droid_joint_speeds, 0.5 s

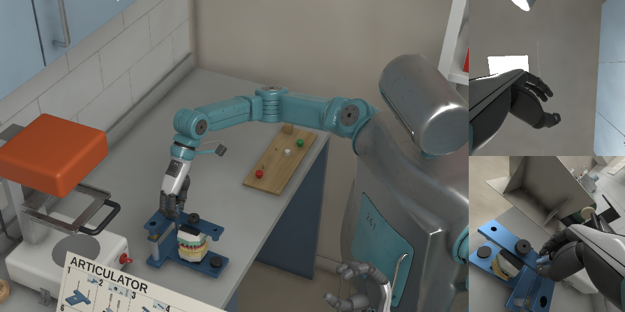R joints 43 67 -30 102 83 -69 -13, 483 -357 1065, -1 0 -100, 81 59 -1, 19, tips 14 30 124, 24 64 125, 6 64 125. L joints 0 9 -1 138 6 25 -5, 384 216 1344, 85 -7 52, 53 9 -84, 36, tips 15 -21 124, 24 -72 126, 6 -72 125. Torso joints 386. Base. Camera 841 831 2207, -31 -72 -62, -92 40 0

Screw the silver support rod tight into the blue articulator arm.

[0.43, -0.41, -0.12, -0.81, 0.47, -0.82, -1.65, 0.79, 0.000, 0.000, 0.000, 0.000, 0.000, 0.000, 0.000, 0.000, 0.000, 0.00, 0.00, 0.00, 0.00, 0.00, 0.00, 0.00, 0.62, 0.000, 0.000, 0.000, 0.000, 0.000, 0.000, 0.000, 0.000, 0.000, 0.000, 0.000, 0.000, 0.000]
